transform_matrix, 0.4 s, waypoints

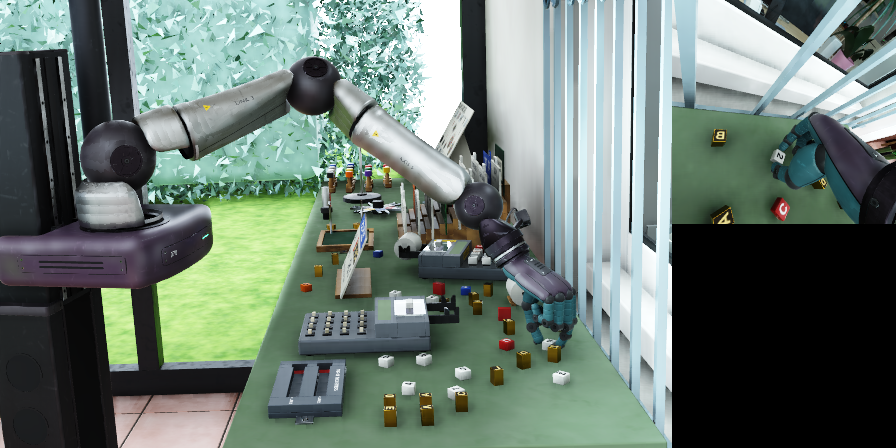R 713 128 19, 0 0 -100, 93 -37 0, 11, tips 15 27 124, 16 63 125, 6 44 74, -10 40 66, -22 39 59. Base. Camera 754 -1246 501, -26 94 -21, 97 26 -5
matrix: 0.371 0.929 0.000 0.713 0.929 -0.371 0.000 0.128 0.000 0.000 -1.000 0.019; gripper: 0.011; thumb: 0.015 0.027 0.124; index: 0.016 0.063 0.125; middle: 0.006 0.044 0.074; ring: -0.010 0.040 0.066; little: -0.022 0.039 0.059
base: 0.000 0.000 0.000

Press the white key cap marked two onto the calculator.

gripper: 0.007; thumb: 0.015 0.028 0.124; index: 0.016 0.058 0.126; little: -0.021 0.039 0.059
